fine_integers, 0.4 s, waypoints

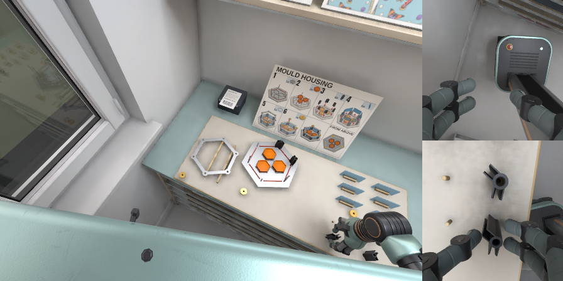R 256 -409 53, 0 0 -100, -98 20 0, 24, tips 0 -21 146, 12 20 147, -12 20 147. L 130 240 107, 0 0 -100, 0 -100 0, 38, tips 0 28 146, 12 -27 147, -12 -27 147. Base. Camera 117 9 826, 51 8 -86, 15 -99 0
25643,-40920,5265,19925,-24287,-26,2440,0,-2133,14604,1151,2040,14689,-1152,1993,14692,13038,23970,10680,-31389,-10,-2,3834,0,2845,14567,1151,-2699,14660,-1152,-2699,14660,0,0,0

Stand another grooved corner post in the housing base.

25628,-40911,5279,19922,-24285,-26,609,0,-1086,14606,1152,1063,14696,-1152,1016,14699,13037,23966,10684,-31402,-10,18,3837,0,2819,14560,1152,-2675,14695,-1151,-2675,14695,-1,0,-1
